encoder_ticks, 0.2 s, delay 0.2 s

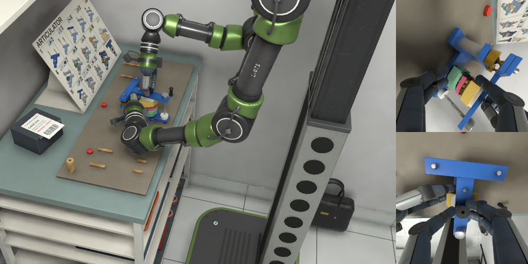R joints -10 1 99 39 -94 100, 456 -85 994, 0 -1 -100, 9 -100 1, 19, tips 0 -19 144, 12 15 145, -12 18 146. L joints -8 2 59 108 -65 73, 474 -42 929, 13 -81 -57, 43 -48 77, 49, tips 0 34 145, 12 -33 146, -12 -33 146. Torso joints 831. Base. Camera 102 1089 1947, 10 -72 -68, -97 -21 8
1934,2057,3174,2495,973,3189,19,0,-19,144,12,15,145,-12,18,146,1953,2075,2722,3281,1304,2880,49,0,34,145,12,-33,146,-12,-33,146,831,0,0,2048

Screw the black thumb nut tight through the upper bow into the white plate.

1861,1963,3272,2202,1340,3859,3,0,-11,142,12,9,144,-12,10,144,1953,2076,2721,3281,1304,2880,49,0,34,145,12,-33,147,-12,-32,146,831,0,0,2048
